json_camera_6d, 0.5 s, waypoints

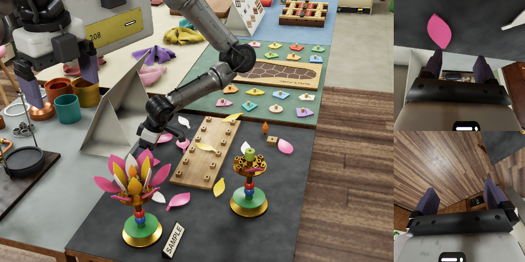R -218 -74 719, 5 83 55, 68 -43 60, 94. L -175 69 1519, -32 80 51, -20 47 -86, 66. Base. Camera 975, -5 -83 -55
{"right": {"position": [-0.218, -0.074, 0.719], "rotation": [-0.735, -0.345, 0.583, 0.676, -0.435, 0.595], "gripper": 0.094}, "left": {"position": [-0.175, 0.069, 1.519], "rotation": [0.926, 0.377, -0.006, -0.197, 0.469, -0.861], "gripper": 0.066}, "base": [0.000, 0.000, 0.000]}

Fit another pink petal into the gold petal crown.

{"right": {"position": [-0.218, -0.074, 0.719], "rotation": [-0.735, -0.345, 0.583, 0.676, -0.434, 0.595], "gripper": 0.094}, "left": {"position": [-0.187, 0.078, 1.577], "rotation": [0.929, 0.333, 0.161, -0.054, 0.553, -0.831], "gripper": 0.066}, "base": [0.000, 0.000, 0.000]}
